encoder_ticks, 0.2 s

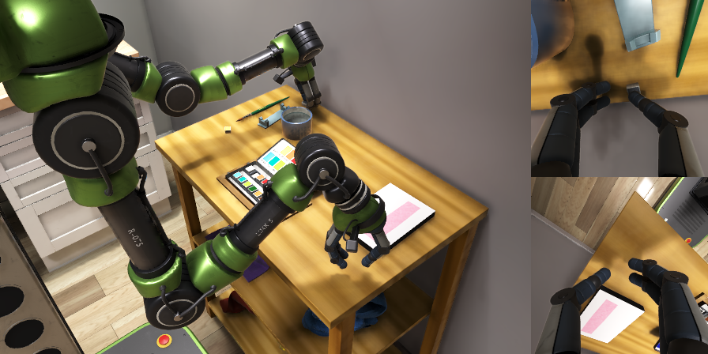R joints 19 0 133 -19 -97 -158, 424 -378 62, 0 0 -100, -65 76 0, 25, tips 0 -21 145, 12 21 147, -12 20 147. L joints -12 45 56 -40 -88 -92, 767 141 28, 20 -5 -98, 26 96 0, 25, tips 0 21 146, 12 -21 147, -12 -20 147. Torso joints 563. Base. Camera -32 -770 771, 43 63 -65, 79 -61 -6
2267,2048,3564,1832,945,248,25,0,-21,145,12,21,147,-12,20,147,1908,2564,2686,1598,1049,1003,25,0,21,146,12,-21,147,-12,-20,147,563,0,0,2048

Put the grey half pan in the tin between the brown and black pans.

2266,2049,3564,1831,945,248,25,0,-22,145,12,20,147,-12,21,147,1907,2563,2679,1598,1055,1008,25,0,21,146,12,-21,147,-12,-20,147,563,0,0,2048
